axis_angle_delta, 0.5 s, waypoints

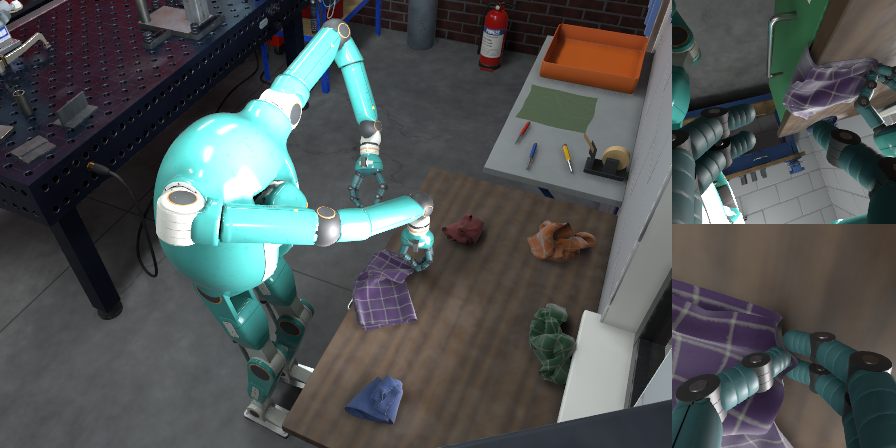R 451 173 803, 1 0 -100, 98 22 1, 0, tips 0 -4 141, 12 8 145, -12 7 145. L 247 296 876, 27 -75 -61, 94 7 33, 43, tips 0 31 146, 12 -29 147, -12 -29 147. Base. Camera 769 -917 2078, -33 63 -70, 90 43 -4

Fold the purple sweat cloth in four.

right position: 0.0 0.0 -0.6; rotation: -0.71 0.00 -0.71 0.7; thumb: 0.0 1.4 -0.7; index: 0.0 -1.5 -0.7; middle: 0.0 -1.4 -0.7
left position: 0.0 0.0 0.0; gripper: 4.3; thumb: 0.0 0.0 0.0; index: 0.0 0.0 0.0; middle: 0.0 0.1 0.0
base: 0.0 0.0 0.0
